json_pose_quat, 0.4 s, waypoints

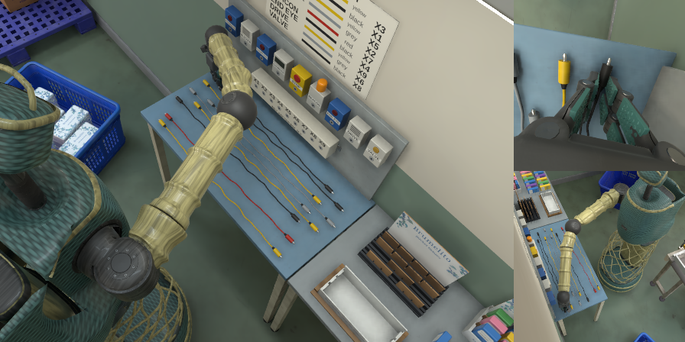R 913 171 870, 4 -1 -100, 93 -37 4, 13. Base. Camera -40 -597 2272, 43 24 -87, 58 -81 6
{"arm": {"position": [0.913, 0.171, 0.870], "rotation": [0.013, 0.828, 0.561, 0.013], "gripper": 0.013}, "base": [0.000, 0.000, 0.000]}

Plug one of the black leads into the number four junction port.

{"arm": {"position": [0.862, 0.170, 0.967], "rotation": [0.011, 0.918, 0.397, 0.015], "gripper": 0.000}}
